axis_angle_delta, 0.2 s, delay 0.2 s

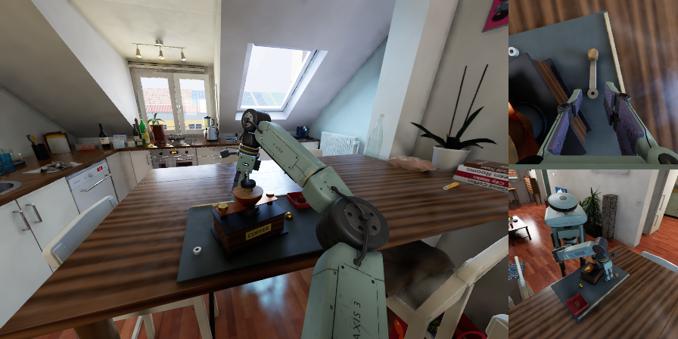R 751 196 85, -6 25 -97, 97 23 0, 37. Base. Head 13 19. Camera 247 21 352, 92 21 -32, 22 -97 0

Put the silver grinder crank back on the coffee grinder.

position: -0.1 -0.1 -2.7; rotation: -0.19 0.65 -0.74 0.7
base: 0.0 0.0 0.0
